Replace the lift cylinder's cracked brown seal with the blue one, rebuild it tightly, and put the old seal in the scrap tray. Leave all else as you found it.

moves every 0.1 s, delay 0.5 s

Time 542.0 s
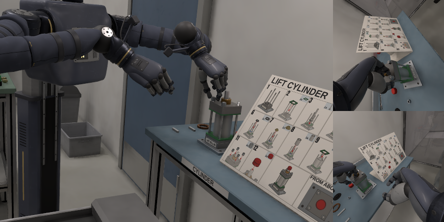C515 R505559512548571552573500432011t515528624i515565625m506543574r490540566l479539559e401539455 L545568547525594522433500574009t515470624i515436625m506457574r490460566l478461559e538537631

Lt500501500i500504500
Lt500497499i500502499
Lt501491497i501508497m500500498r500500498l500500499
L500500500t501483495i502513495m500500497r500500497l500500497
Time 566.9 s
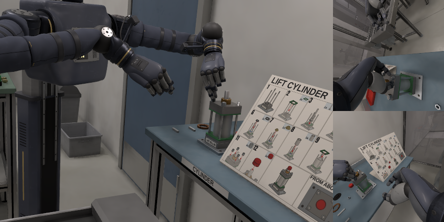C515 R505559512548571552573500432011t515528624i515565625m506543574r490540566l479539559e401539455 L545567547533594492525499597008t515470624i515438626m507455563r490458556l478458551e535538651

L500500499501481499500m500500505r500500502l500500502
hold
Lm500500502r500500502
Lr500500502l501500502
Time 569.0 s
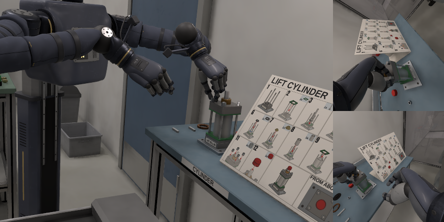C515 R505559512548571552573500432011t515528624i515565625m506543574r490540566l479539559e401539455 L545569546528594520443500582002t515466625i516442626m506457570r491460562l479461556e538539634

L501500502500543500500t502484495i503516494m500499498l500499499
L501500502500545500500t501485495i503517493r500499499l500499499
L501501502500548500500t500486495i502515494m500499499
L501501501500545501500t499486495i502516494r500498499
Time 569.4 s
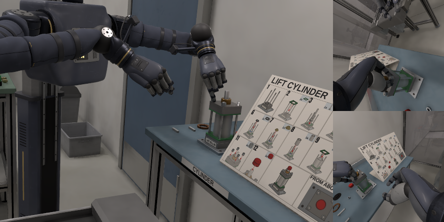C515 R505559512548571552573500432011t515528624i515565625m506543574r490540566l479539559e401539455 L545569547534594497510499599000t515464624i516443626m506456566r490460559l479460553e536538650

L500500501500527501500t498486495l500499500
Lt497484495i503518493
L500501498t498484494
hold
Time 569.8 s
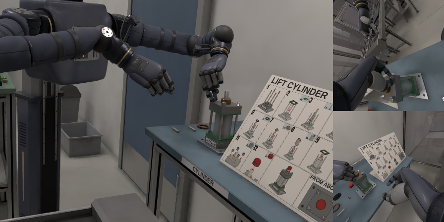C515 R505559512548571552573500432011t515528624i515565625m506543574r490540566l479539560e401538455 L545569547525594477569500573001t517464624i516441626m506456563r490459557l479459551e536540648

L500500498500497499500t499489496i502511496
L500500498500490499500t500498499i501503499
L499499497500481499500t500501500i500499500e499497517
L499498497500467499500t500502500i499497500
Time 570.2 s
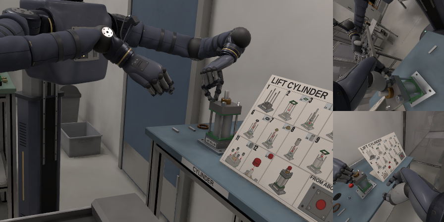C515 R505559513548571552573500432011t515528624i515565625m506543574r490540566l479539560e401538455 L545569548512594468592501538001t517465624i516443625m506455563r490457556l478458551e537541640

L499497498500457500500t500502500i499497500
L499497498500456500500t499504500i499495500m500500501r500500501l500501501
L498498498500457500500m500501505r500501502l500502503
L498499498500458500500t498503500m500501504r500502506l501503504e500499501
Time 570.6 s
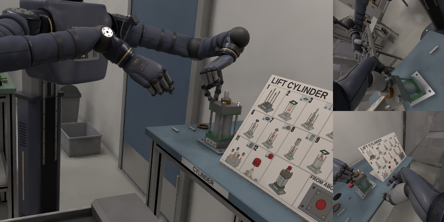C515 R505559512548571552573500432011t515528624i515565625m506543574r490540566l479539560e401538455 L545569548514594469590501544002t517465624i516442625m506455563r490457556l478458551e537541641

L499499498499457500500m500501507r500501504l501502505
L500501497499455500500
L501500497500454499500m500499504r500500502
L501500497501453499500m500500502l500500502
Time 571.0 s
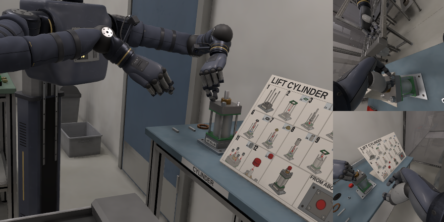C515 R505559512548571552573500432011t515528624i515565625m506543574r490540566l479539560e401539455 L545568547530594485545499589008t517470624i515437626m507455563r490457557l478458552e535537651

L501500497501454500500m500500502r500500502e503493455
L500498498500469500500r500500502l500500502
L500495500500487499500m499500502r500500502
hold
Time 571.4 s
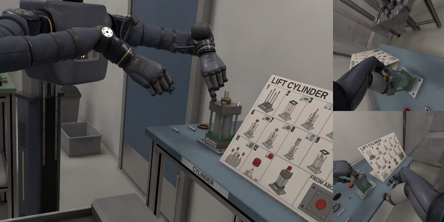C515 R505559512548571552573500432011t515528624i515565625m506543574r490540566l479539560e401539455 L545568547533594503490500599011t516471624i515435626m507457570r490459561l479461556e536538647

Lr500501501
Lm500500501r500501501
L500500499501500500500
Lr500500501
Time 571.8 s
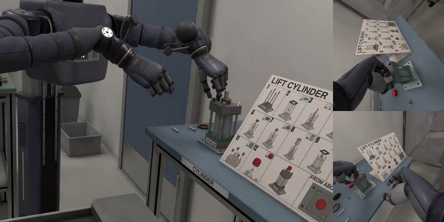C515 R505559512548571552573500432011t515528624i515565625m506543574r490540566l479539560e401539455 L545567546525594521435500576011t516472624i515435626m507457573r490459564l479461558e538536632

hold
L500503501
L500506501
L499506500
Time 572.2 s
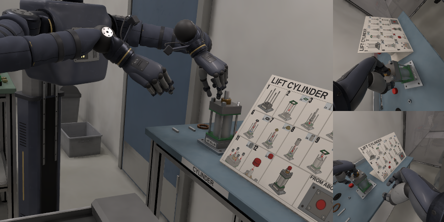C515 R505559512548571552573500432011t515528624i515565625m506543574r490540566l479539560e401539455 L545566547526594522433501574011t516472624i515435626m506457574r490460565l479461559e538535631

L499504500
hold
hold
hold
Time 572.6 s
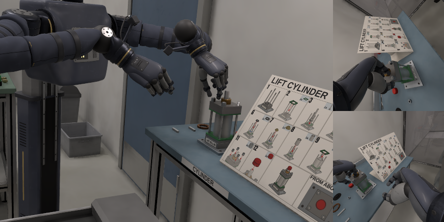C515 R505559512548571552573500432011t515528624i515565625m506543574r490540566l479539560e401539455 L545567547526594523433500574011t516472624i515435626m506457574r490460566l479461559e538536631

hold
L501500500i500499500
L501500501
hold
Li500500499
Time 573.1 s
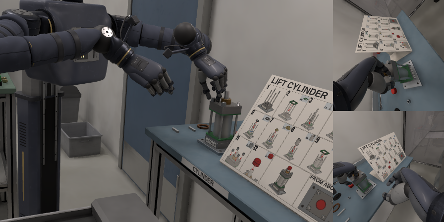C515 R505559512548571552573500432011t515528624i515565625m506543574r490540566l479539560e401539455 L545569547526594523433500574011t516472624i515435626m506457574r490460566l479461559e538536631

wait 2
Li500500501
Lt500495500i500502501
Li500503500
Lt499495500i500505500
Lt499496500i500505500
Lt499496500i500505500
Lt500495500i501506500
